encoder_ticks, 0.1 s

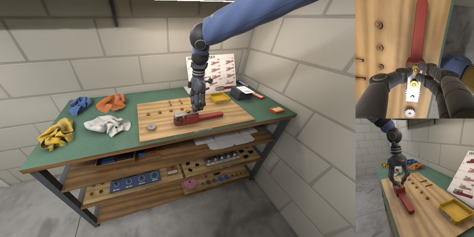R joints 136 25 -139 105 -55 32 -29, 768 -188 107, 1 0 -100, -98 -19 -1, 7, tips 0 -15 176, 15 15 178, -15 13 177. Torso joints 521. Camera 142 -15 511, 79 -9 -60, -12 -99 0
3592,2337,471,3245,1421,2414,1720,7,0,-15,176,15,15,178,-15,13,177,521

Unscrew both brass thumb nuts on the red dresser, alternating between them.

3609,2319,437,3250,1460,2419,1446,0,0,-14,175,15,12,177,-15,9,176,521
